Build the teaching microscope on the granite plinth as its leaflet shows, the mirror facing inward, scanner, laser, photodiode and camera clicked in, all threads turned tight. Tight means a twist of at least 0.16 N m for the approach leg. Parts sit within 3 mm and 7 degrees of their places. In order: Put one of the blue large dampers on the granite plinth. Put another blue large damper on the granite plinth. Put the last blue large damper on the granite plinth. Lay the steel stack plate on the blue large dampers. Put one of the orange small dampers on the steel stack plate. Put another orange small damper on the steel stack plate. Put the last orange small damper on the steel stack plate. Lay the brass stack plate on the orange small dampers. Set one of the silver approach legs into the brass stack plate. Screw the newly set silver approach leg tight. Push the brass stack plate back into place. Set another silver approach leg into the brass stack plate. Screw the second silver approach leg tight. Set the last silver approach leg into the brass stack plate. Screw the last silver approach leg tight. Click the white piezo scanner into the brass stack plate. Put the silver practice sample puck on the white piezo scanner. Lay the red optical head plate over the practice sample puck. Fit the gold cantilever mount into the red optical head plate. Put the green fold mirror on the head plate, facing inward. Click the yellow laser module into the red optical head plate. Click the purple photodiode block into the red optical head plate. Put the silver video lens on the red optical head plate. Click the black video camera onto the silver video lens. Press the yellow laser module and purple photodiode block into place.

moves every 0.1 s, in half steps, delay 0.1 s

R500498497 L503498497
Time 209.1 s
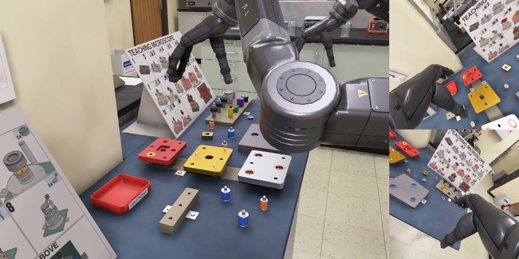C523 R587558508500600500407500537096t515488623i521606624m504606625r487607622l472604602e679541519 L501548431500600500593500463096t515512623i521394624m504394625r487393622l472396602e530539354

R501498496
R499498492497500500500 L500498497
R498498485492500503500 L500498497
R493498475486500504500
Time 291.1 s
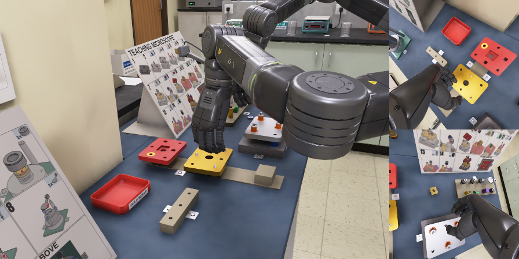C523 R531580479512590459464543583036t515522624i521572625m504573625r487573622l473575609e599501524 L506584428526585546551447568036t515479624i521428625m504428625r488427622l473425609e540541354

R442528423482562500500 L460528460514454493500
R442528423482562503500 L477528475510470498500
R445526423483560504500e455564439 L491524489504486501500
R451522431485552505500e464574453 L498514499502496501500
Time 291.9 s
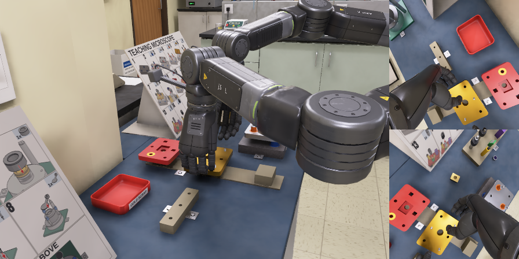C523 R508590450473579445525561575036t515522624i521572625m504573625r487573622l473575609e581525501 L497591421514579560528439574036t515479624i521428625m504428625r488427622l473425609e543546347

R501500496499502502500
hold
hold
hold
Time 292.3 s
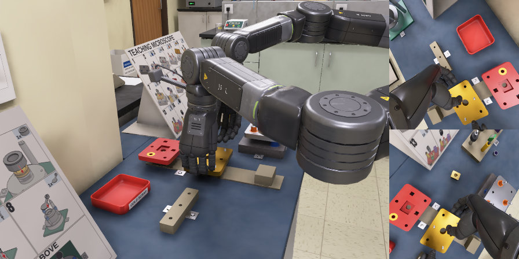C523 R508591449471579445527562574036t515522624i521572625m504573625r487573622l473575609e580528499 L497591421514579560528439574036t515479624i521428625m504428625r488427622l473425609e543546347

hold
R503498503 L503496503
R503496505 L505496504
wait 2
R503498500
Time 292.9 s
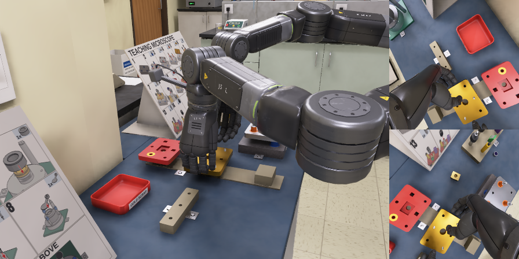C523 R508591450471579445527562574036t515522624i521572625m504573625r487573622l473575609e580527500 L497590421514579560528439574036t515479624i521428625m504428625r488427622l473425609e543546347

hold
R503508500 L503506503
R501524498499502502500e496528499 L505522504
R501534496e494544498 L503534505
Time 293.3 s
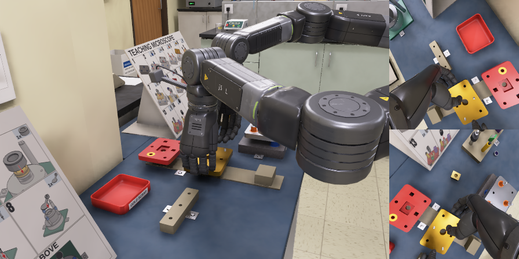C523 R508592449471579445527562574036t515522624i521572625m504573625r487573622l473575609e580528500 L497592422514579560528439574036t515479624i521428625m504428625r488427622l473425609e543546347

R500534494e495544493 L505534507
R498526493e496536489 L505526510
R499516492e495526485 L508516512
R499506489e496518483 L508506512
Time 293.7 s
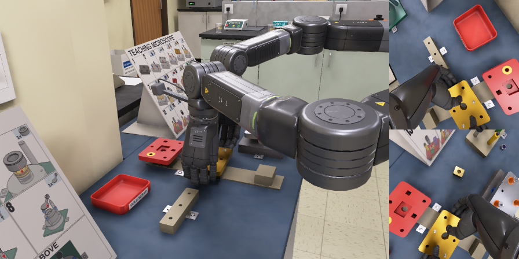C523 R507599448471578445527562574036t515522624i521572625m504573625r487573622l473575609e579536499 L498599423514579560528439574036t515479624i521428625m504428625r488427622l473425609e543549348

R499500486e496516480 L507500514
R499496492 L506494511
R501486496500500500500 L505484507
R503474500 L505474504
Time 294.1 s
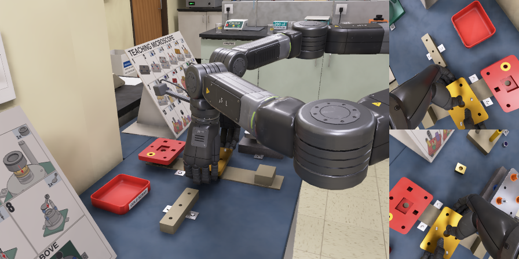C523 R506599446471578445527562574036t515522624i521573625m504573625r487573622l473575609e579539497 L499599425514579560528439574037t515479624i521427625m504428625r488427622l473425609e542549349

R506460502i500499500 L505460504
R515444510i500497500m500499500 L515444510i500503500m500501500
R531434522 L528432522i500504500r500503499
R545434537500502500500i500496500r500497499 L542434537i500505500
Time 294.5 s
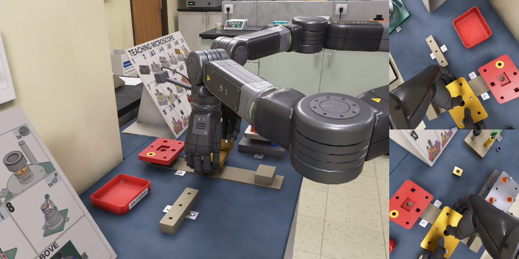C523 R508591447471578445527562574038t515522624i521575626m504573625r487575622l473575609e579536498 L500591427514578561528438574038t515479624i521425626m504427625r488425622l473425609e542547350

R557446547i500495500m500498500 L554446547498502499500m500502500e488476526
R565460554500502500500i500494500 L563460555i500505499r500504499
R569470558r500497499e534476577 L566470558500502500500i500506499
R569476558500502497500i499494499 L569476558500502500500
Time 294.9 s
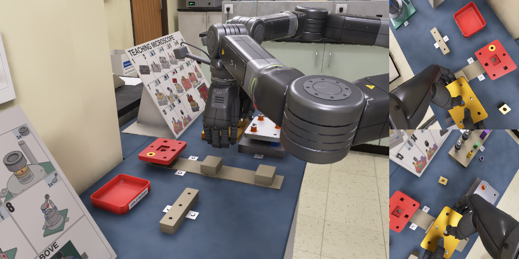C523 R519582457469578446528562573037t515522624i521575626m504573625r487574622l473575609e584530514 L512581437514579560528439574037t515479624i521426626m504427626r487426622l473425609e539543355

R570482556500502497500i499494499e545480574 L571482559
R573488556i499494498r501497500e547482571 L571488559500504500500i500506499
R572490558500502500500i500494498e551488569 L569488561
R572492558e556494567 L569490561
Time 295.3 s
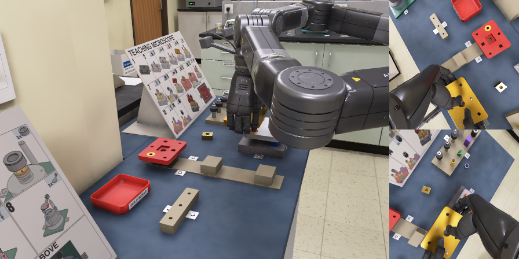C523 R534579469469578446529562573036t515522624i520573626m504572625r488573622l473575609e593525531 L526579449515579560530439573036t515479624i521427626m504428625r487427621l473425609e537542363

R570498556i500494499e555502561 L571498559498502499500r500504500
R560506550500502497500m500501500e550506552 L560504550i499506499m500499500
R545516537r500497499e536506534 L545514537500502500500
R528520519i500494499e523512523 L528520522
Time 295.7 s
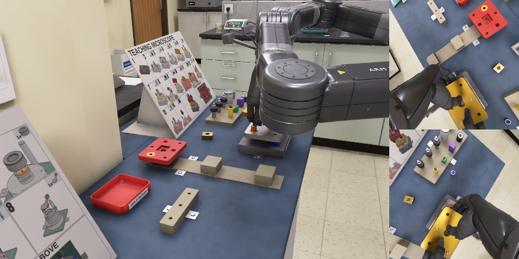C523 R547580481468578446530562572036t515522624i521573625m504572625r488573622l473575609e605525544 L539580461516579559530439573036t515479624i521428625m504428625r487427622l473425609e535542375

R513520506e509512511 L513520509
R506514500 L506514502i500505499r501503499
R501504498
Rr500496499
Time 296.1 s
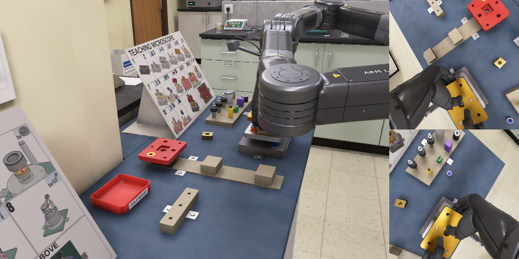C523 R550584483468578446531562572036t515522624i521573625m504573625r488573622l473575609e609527548 L541584464516579560530439573036t515479624i521428625m504427626r487427622l473425609e535544378

Ri500494500
Li500505499
Lr500503499
R498498496
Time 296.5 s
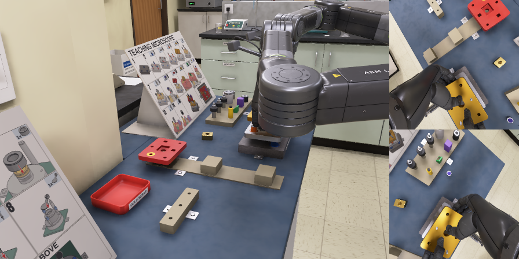C523 R550584483468578446531562572036t515522624i521572626m504573625r488573621l473575609e609527548 L541584464516579560531439573036t515479624i521428625m504427626r488427622l473425609e535544378

R498502496i500494499 L501500496498500499500
R497506495498498496500r500497500 L500504494495500496500r500503499
R497508495 L498506496
R498506496 L500504497
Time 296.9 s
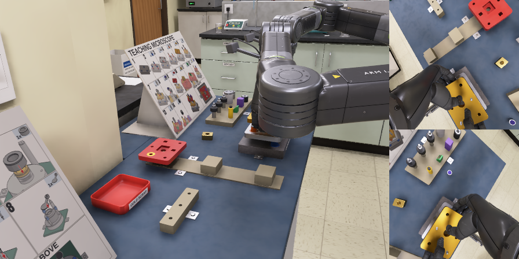C523 R549585483470578446531562572036t515522624i521572626m504573625r488573622l473575609e608528548 L541585463518579558529439574036t515479624i521428625m504427626r487427621l473425609e535545378

R501506496 L501504498i500505499
R503504497i500494498 L501504498
R503506497 L501504498
R500506497r500497499 L501504498
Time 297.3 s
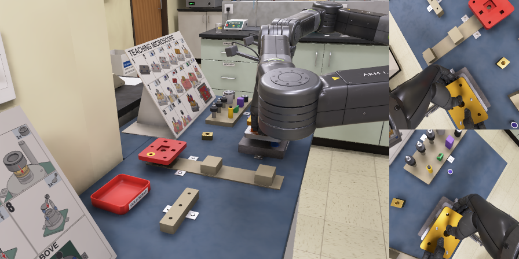C523 R549587483470578445531562572036t515522624i521571625m504573625r488572622l473575609e608529547 L541587463518579558530439574036t515479624i521428625m504427626r487427621l473425609e535546378

R500504497 L501504498
R500502497i499496499r500498499 L501504498i500504499
R503500497
R503500497
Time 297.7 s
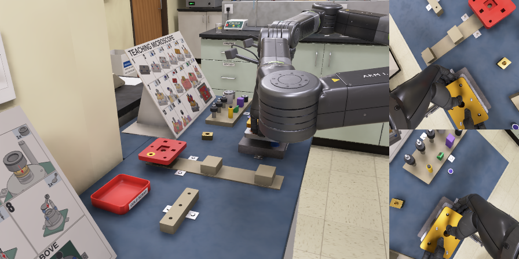C523 R549589483470578445531562572035t515522624i521571625m504572625r487572621l473575609e607530547 L541589463518579558530439574035t515479624i521429625m504428625r487428621l473425609e535546378

Li500503500
Ri500496500r500499499
Ri500497500
R503500503 L500498494
R506500508m500502501 L499498489i500502500r500502500
R508498512r500500501 L498496485r500501500
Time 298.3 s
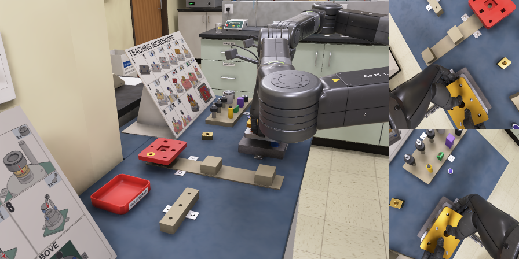C523 R549589483470578445531562572034t515522624i521571625m504571625r487572621l473575609e608530547 L541589463518579558530439574035t515479624i521429625m504429625r488428621l473425609e535547378

R508494512i500499500m500504501 L496492483m500497501
R508486512r500501501 L496484486i500499500r500499500
R506476511i501501500 L496478489i500498500m499500500
R505460507i501502500m500499500 L498464493i500497500m500501499r500498500
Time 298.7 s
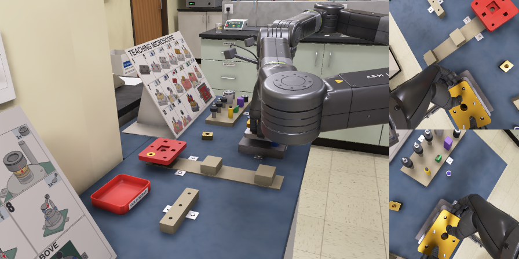C523 R551588485470578445531562572035t515522624i521569625m504574626r487572622l473575609e610530549 L540587460518579558529439574035t515479624i521430625m504426626r488429621l473425609e535546375

R505448504502500501500i500503500 L501454496502500501500
R505456507 L501456496503500503500
R506470511503500503500 L499468492
R506486508 L499484492502500501500
